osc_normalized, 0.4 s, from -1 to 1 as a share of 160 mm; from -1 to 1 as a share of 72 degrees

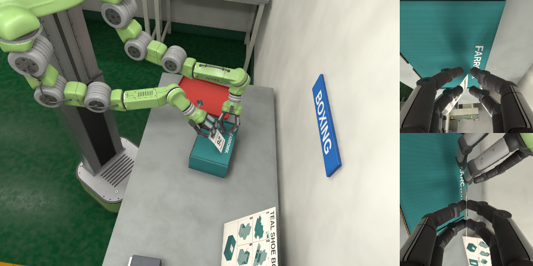R 614 187 1011, 67 25 -70, 65 25 72, 0, tips 19 -5 146, 18 7 146, -18 6 146, -18 -6 146. L 647 272 971, 20 -47 -86, 94 33 4, 10, tips 19 13 146, 18 -12 146, -18 -13 147, -18 13 147. Base. Camera 963 -480 2014, -31 50 -80, 79 60 7

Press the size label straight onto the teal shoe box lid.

[0.002, -0.011, 0.001, 0.000, 0.000, 0.000, 1.00, 0.000, 0.000, 0.000, 0.000, 0.000, 0.000, 0.000, 0.000, 0.000, 0.000, 0.000, 0.000, 0.001, -0.011, 0.002, 0.000, 0.000, 0.000, 0.84, 0.000, 0.000, 0.000, 0.000, 0.000, 0.000, 0.000, 0.000, 0.000, 0.000, 0.000, 0.000, -0.059, 0.197, -0.003]
